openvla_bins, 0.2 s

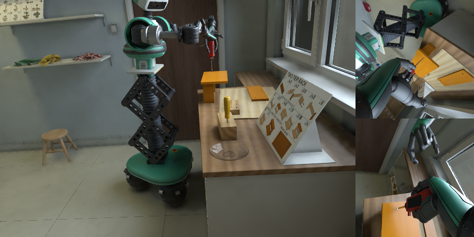R 227 -486 1900, 12 93 35, 66 -34 67, 33, tips -1 20 122, 21 65 124, 5 72 125, -13 78 121, -27 68 109. L 303 -589 2014, 54 64 -55, 76 -65 -1, 88, tips 15 5 124, 24 -98 125, 6 -98 125, -10 -40 66, -21 -39 60. Base. Camera 1291, -9 -93 -36

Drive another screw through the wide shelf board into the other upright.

128 128 128 128 128 128 49 128 128 128 128 128 128 128 128 128 128 128 128 128 128 128 128 128 128 128 128 128 234 128 128 128 128 128 128 128 128 128 128 128 128 128 128 128 128 128 128
